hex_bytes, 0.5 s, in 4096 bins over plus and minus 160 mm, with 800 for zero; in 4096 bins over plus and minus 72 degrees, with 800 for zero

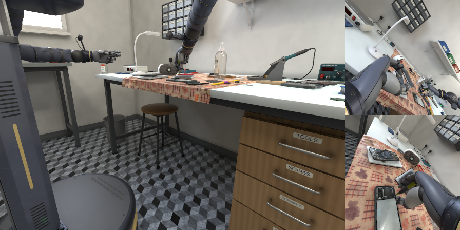R 37 39 973, -6 98 16, -26 -17 95, 23, tips 15 28 124, 24 65 125, 6 66 125, -10 41 66, -22 40 59. L -338 -49 1104, 95 0 -33, -33 0 -95, 35, tips 15 -22 124, 24 -72 125, 6 -72 125, -10 -40 66, -22 -39 59. Base. Camera 856, 0 29 96, 100 0 0

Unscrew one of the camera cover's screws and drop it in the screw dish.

82D8148127E9796A93C32800800800800800800800800800800800800800800800800800800800800800A3C800800800800800800800800800800800800800800800800800800
